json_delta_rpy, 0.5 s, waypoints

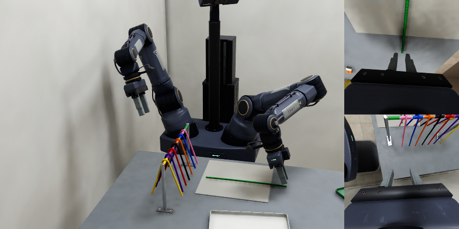R 458 -160 230, 16 36 -92, 98 1 17, 45. L 497 394 38, 0 34 -94, -100 -2 -1, 21. Camera 1972 503 896, -87 -31 -38, -33 94 -3

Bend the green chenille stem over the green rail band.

{"right": {"position": {"x": 0.1, "y": 0.1, "z": -0.3}}, "left": {"position": {"x": -0.1, "y": 0.2, "z": -22.5}, "rotation": {"roll": -0.1, "pitch": -0.1, "yaw": 0.0}, "grip": 0.03}}
